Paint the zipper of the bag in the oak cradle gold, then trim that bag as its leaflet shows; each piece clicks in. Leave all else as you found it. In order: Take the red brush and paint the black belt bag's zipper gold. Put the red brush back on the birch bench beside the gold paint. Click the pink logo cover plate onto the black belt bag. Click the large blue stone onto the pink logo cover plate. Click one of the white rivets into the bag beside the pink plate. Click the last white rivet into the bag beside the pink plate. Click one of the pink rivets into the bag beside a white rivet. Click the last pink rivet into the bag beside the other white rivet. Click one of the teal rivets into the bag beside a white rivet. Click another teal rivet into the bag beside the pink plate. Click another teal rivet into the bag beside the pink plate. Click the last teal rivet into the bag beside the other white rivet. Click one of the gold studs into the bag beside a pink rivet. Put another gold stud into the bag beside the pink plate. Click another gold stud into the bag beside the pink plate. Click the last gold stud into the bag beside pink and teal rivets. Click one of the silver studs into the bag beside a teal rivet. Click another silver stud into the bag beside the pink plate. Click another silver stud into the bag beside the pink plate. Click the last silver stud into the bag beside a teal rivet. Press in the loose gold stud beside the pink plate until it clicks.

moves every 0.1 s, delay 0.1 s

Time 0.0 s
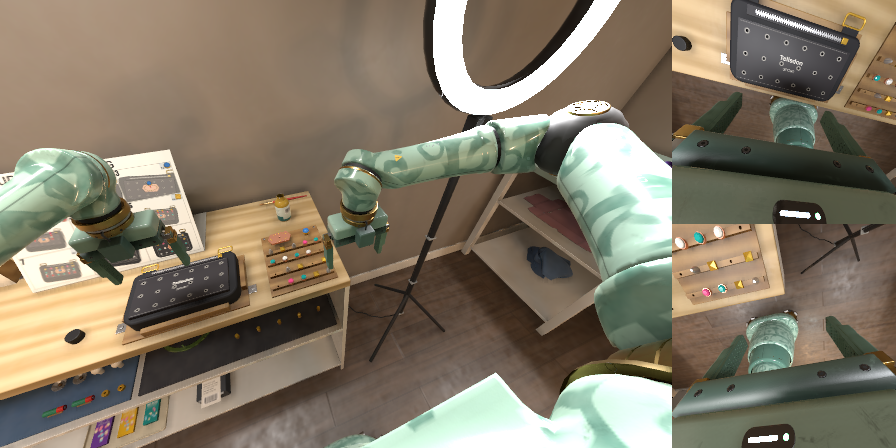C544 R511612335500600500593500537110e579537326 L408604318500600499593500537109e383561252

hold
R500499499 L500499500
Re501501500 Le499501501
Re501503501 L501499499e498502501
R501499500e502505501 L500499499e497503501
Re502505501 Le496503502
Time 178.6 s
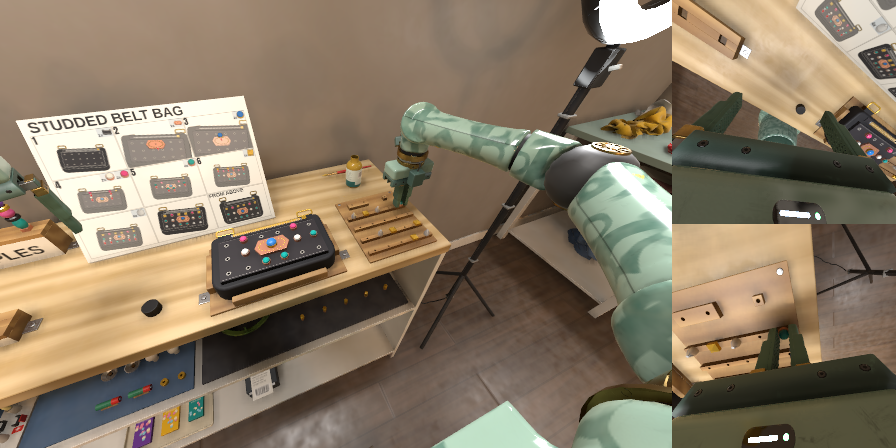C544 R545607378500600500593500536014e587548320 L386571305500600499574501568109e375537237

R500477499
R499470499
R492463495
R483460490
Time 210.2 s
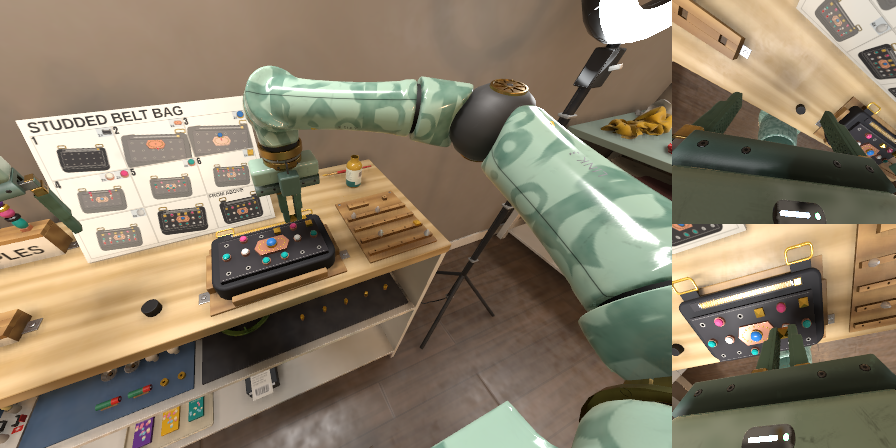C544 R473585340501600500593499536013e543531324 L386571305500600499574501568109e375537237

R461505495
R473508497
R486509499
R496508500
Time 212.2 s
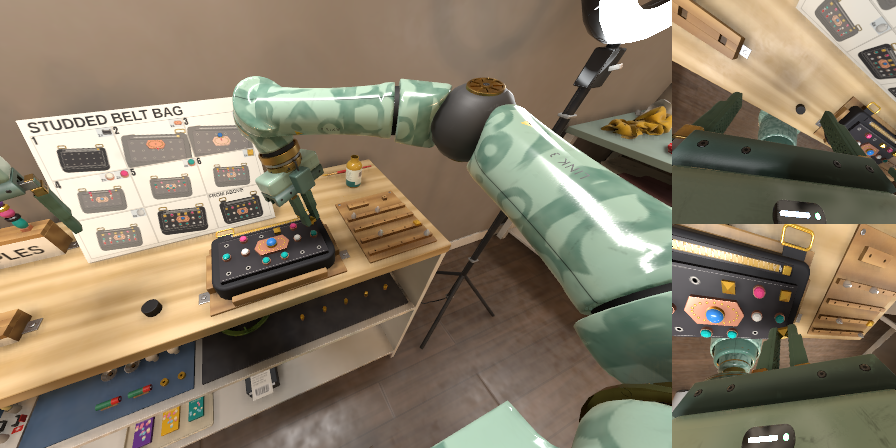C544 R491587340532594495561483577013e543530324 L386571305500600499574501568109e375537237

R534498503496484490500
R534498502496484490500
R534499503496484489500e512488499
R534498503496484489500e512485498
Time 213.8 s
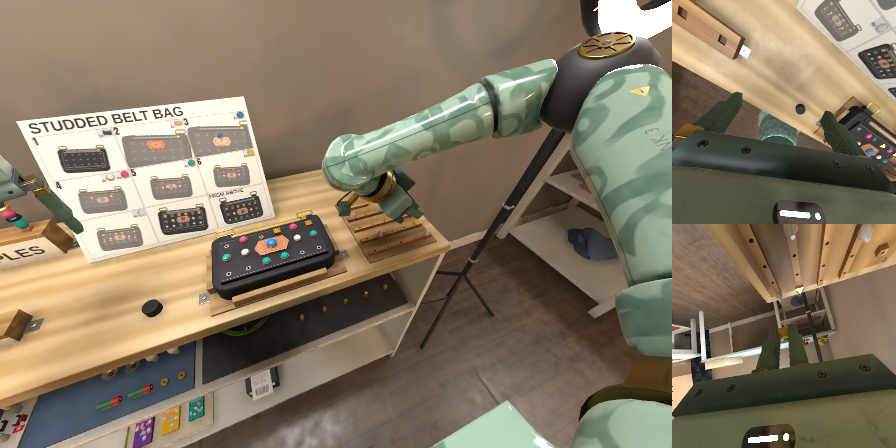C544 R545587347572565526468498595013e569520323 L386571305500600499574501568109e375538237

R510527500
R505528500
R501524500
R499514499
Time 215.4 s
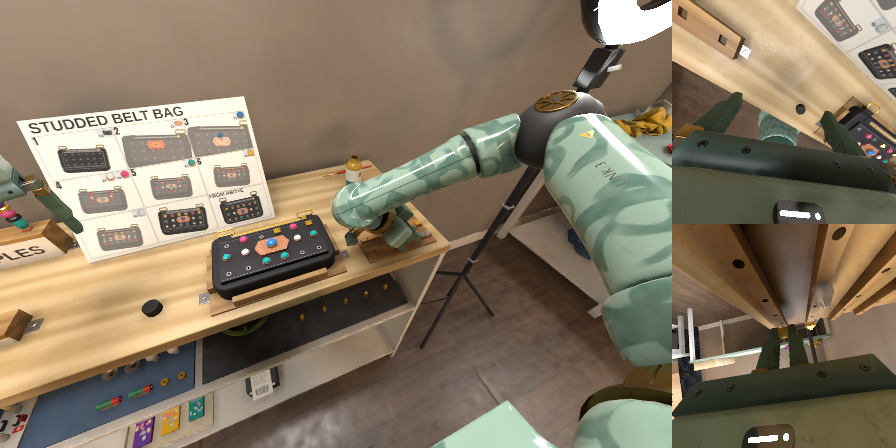C544 R549606348573562528464499593013e570535325 L386571305500600499574501568109e375538237

R500504499
R500503499499499501500
R500504499
R500504499499500501500
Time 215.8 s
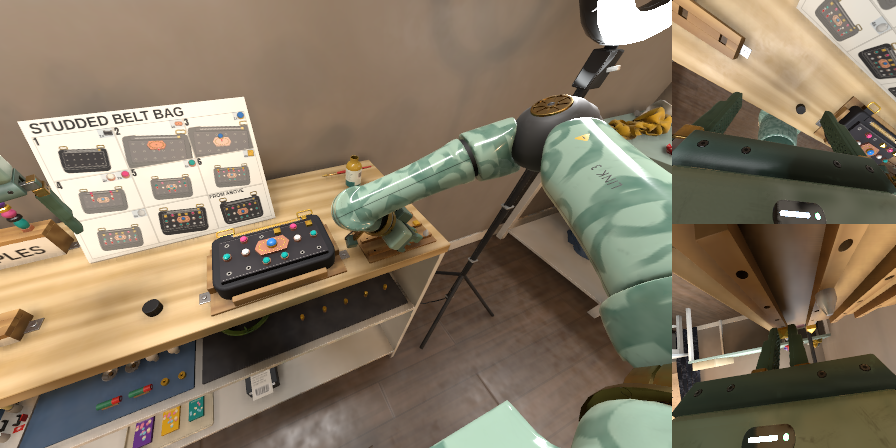C544 R548606348573562529463499593013e570535326 L386571305500600499574501568109e375538238

hold
hold
R501503499499500502510
hold
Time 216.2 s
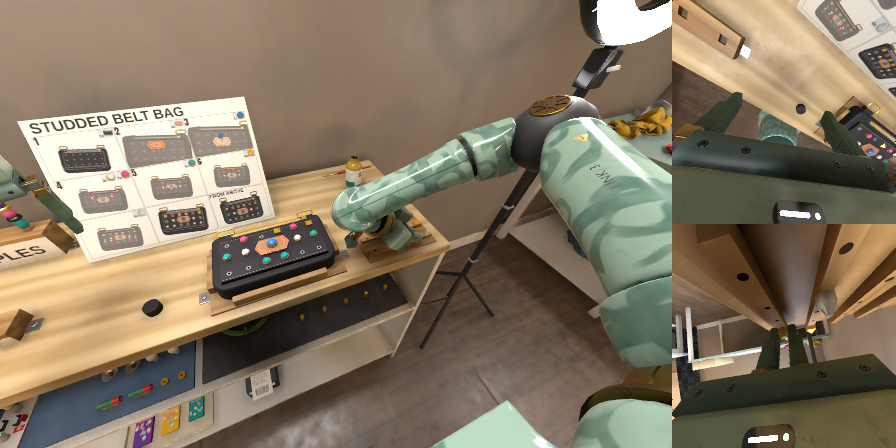C544 R548606348573562529463500593015e569535326 L386571305500600499574501568109e375538238

hold
hold
R500495500e501500500
R501488500e503495499
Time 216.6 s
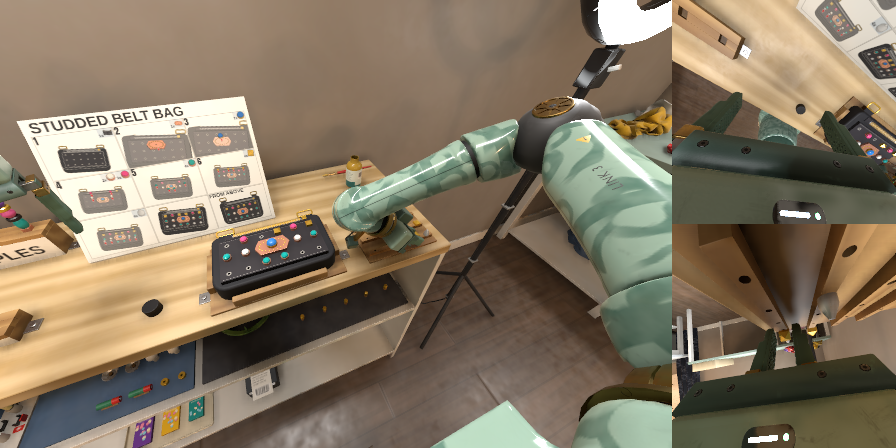C544 R549607348572563528463500593023e570536325 L386571305500600499574501568109e375538237

R501487500499501503500
R501492500497501508500
R500498499495500512500
R500500500494500515500
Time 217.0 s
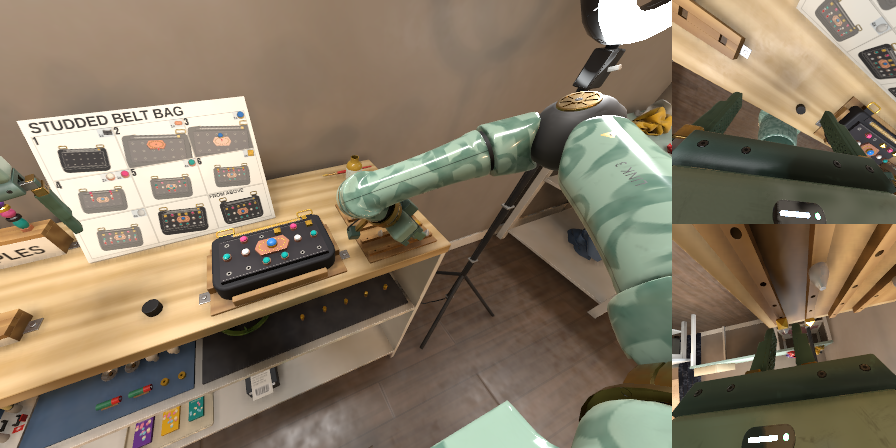C544 R549603348565572525464500593023e578535323 L386571305500600499574501568109e375538237

R499500499494500516500
R499499499494500516500
R499499499494500516500
R500499500494500516500
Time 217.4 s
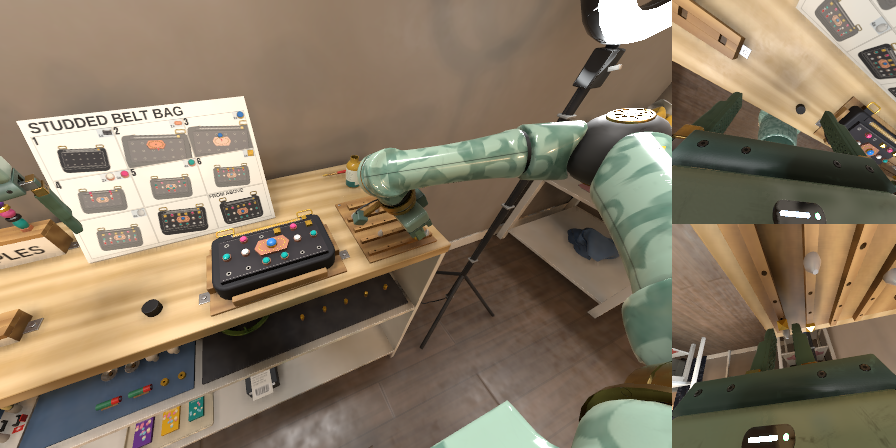C544 R548603348548586518464500593023e588538320 L386571305500600499574501568109e375538237

R500500500494500516500
R499499499494500516500
R499498499494500516500
R499498499494500516500
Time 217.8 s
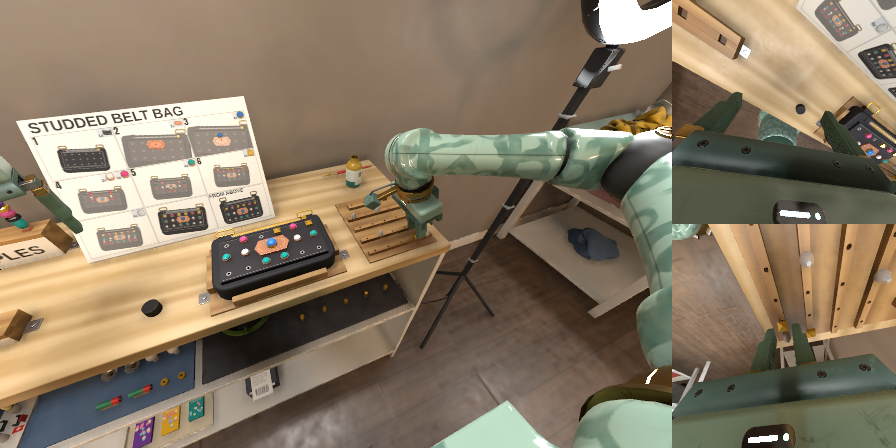C544 R548603347526596510464500593023e598541315 L386571305500600499574501568109e375538237

R499498499494500516500
R499498499494500516500
R500498500496500512500
R500499500498500506500
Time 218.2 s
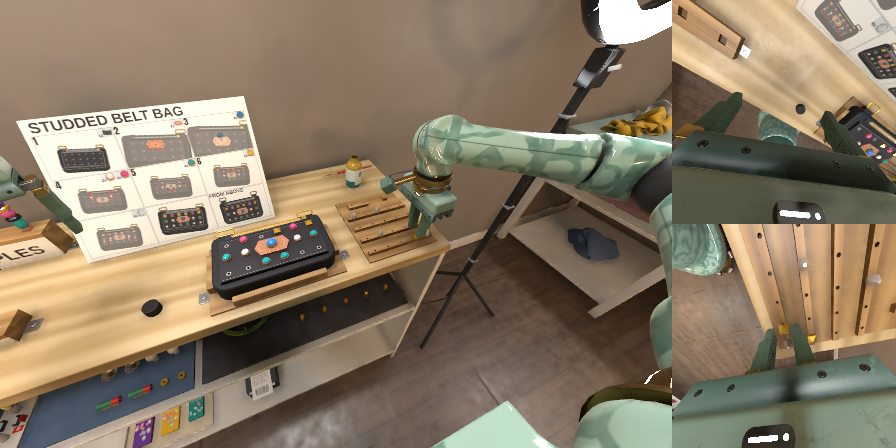C544 R548602347501600500464500593023e607543308 L386571305500600499574501568109e375538237

hold
hold
hold
hold
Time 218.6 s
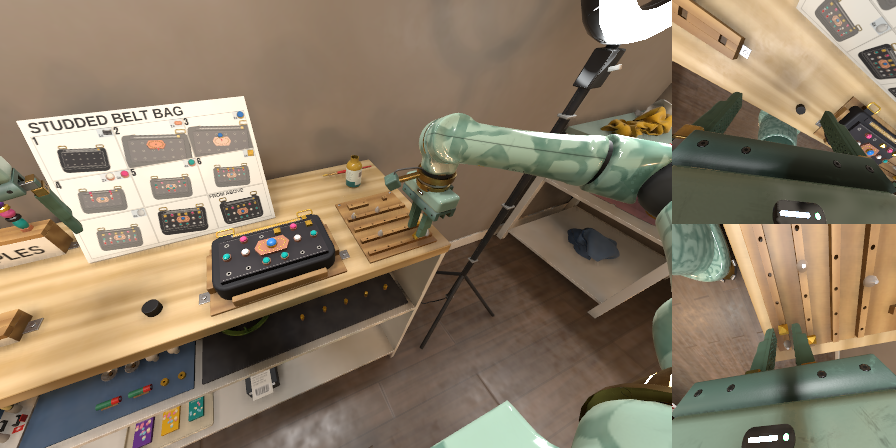C544 R547602347500600500464500593023e608543308 L386571305500600499574501568109e375538237

hold
hold
R500501499504500490500
R499502498508500480500
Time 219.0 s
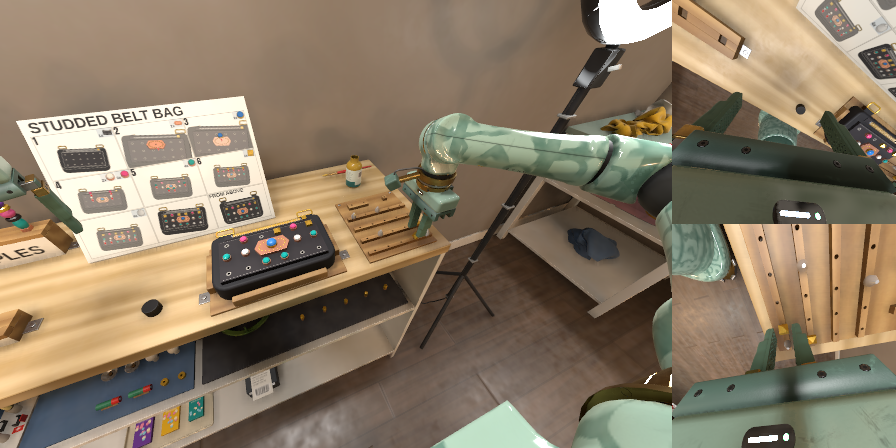C544 R547603347506600502464500593023e606543309 L386571305500600499574501568109e375538237

R497501498509500477500
R498500498509500477500
R499500498509500476500
R498499498509500476500
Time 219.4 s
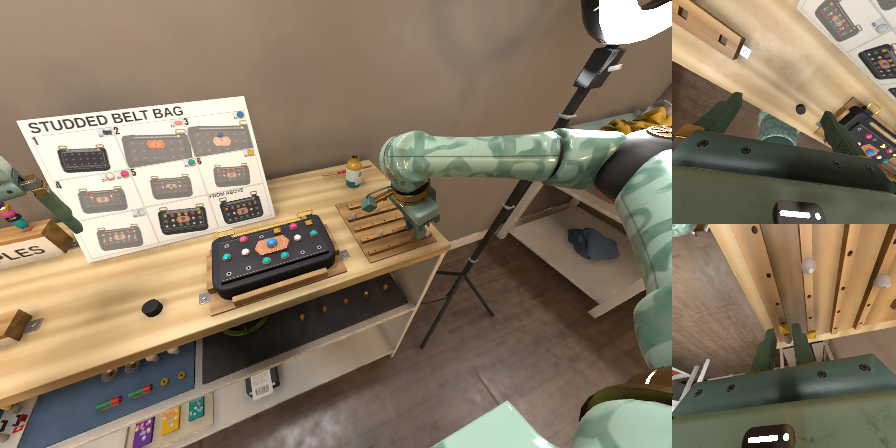C544 R547603347540591515464500593023e593540318 L386571305500600499574501568109e375538237

R497499498509500476500
R497499498509500477500
R498498498509500477500
R498497498508499478500
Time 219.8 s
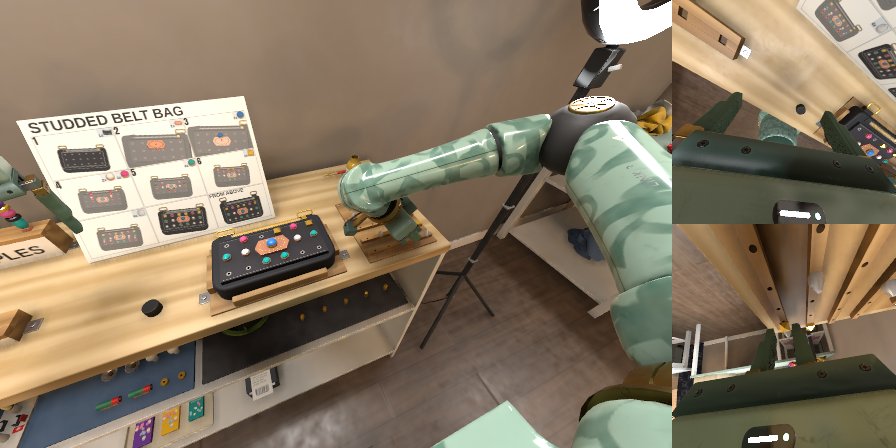C544 R546603346565572525464500593023e578535323 L386571305500600499574501568109e375538237

R498497498505500487500
R499499499502500496500
hold
R501500499500500500500
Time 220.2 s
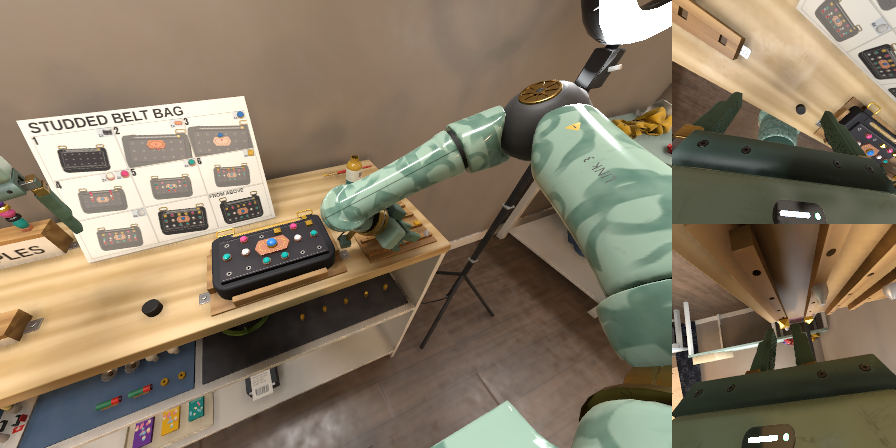C544 R545602346576558530463500593023e564531326 L386571305500600499574501568109e375538237

hold
hold
hold
hold
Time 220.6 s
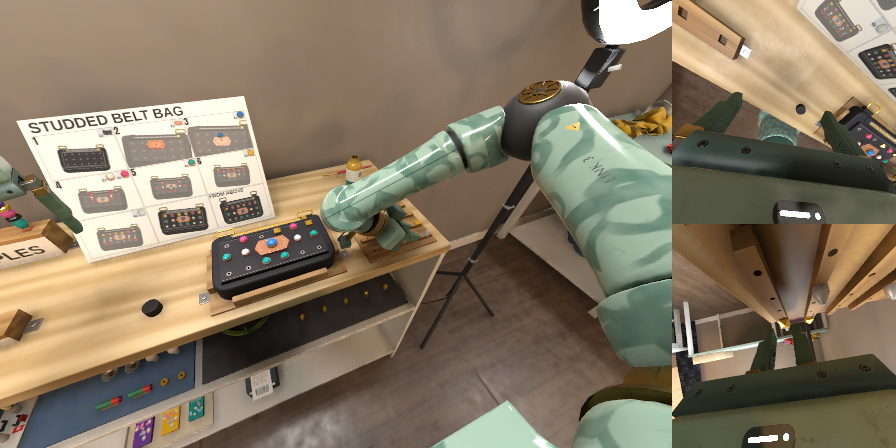C544 R545602346576558530463500593023e564531326 L386571305500600499574501568109e375538237

hold
R504504502500500501500
R507509505499500502500
R509509505
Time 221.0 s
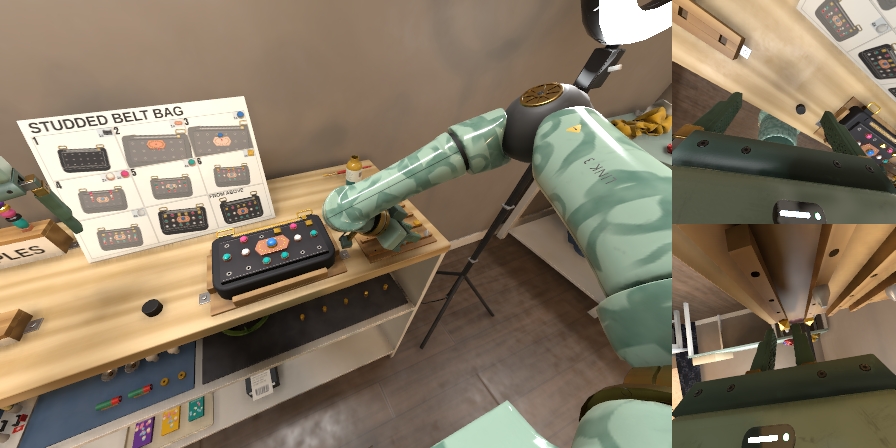C544 R546603347575559530463500593023e565532326 L386571305500600499574501568109e375538237

R507506503
R504503500
hold
hold
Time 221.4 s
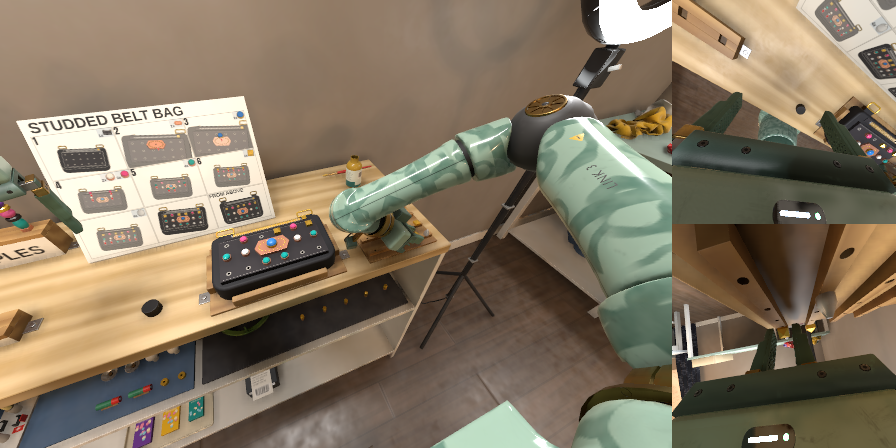C544 R548606348575560529463500593023e568535326 L386571305500600499574501568109e375538237

R500500500500500500484
hold
hold
hold
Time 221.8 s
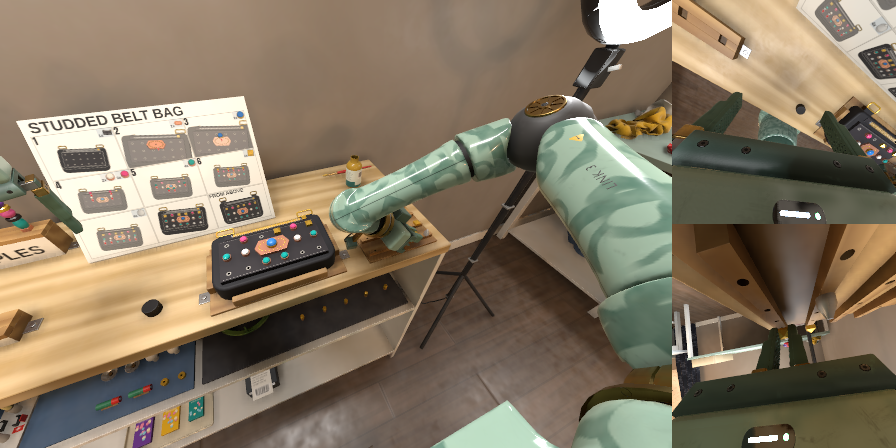C544 R548606348575560529463500593013e568535326 L386571305500600499574501568109e375538237

hold
hold
R500493499
R500486499
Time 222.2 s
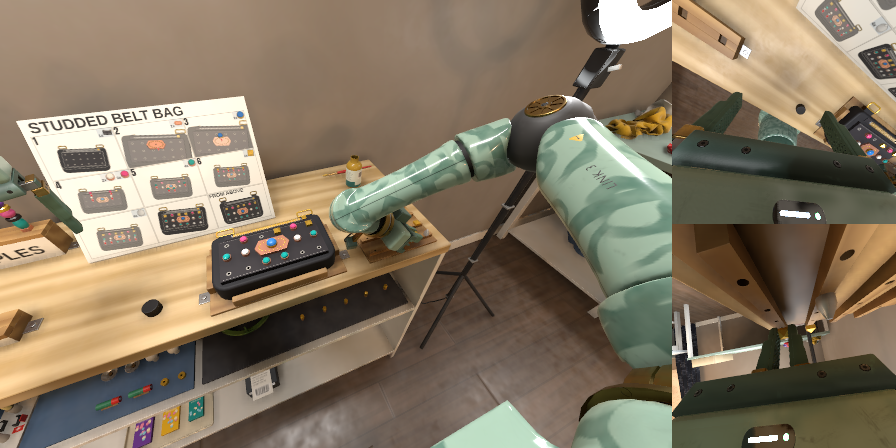C544 R548606348575560529463500593013e568535325 L386571305500600499574501568109e375538237

R499478499
R497472499e501480497
R491473498500502503500e499482497
R485477498499504506500
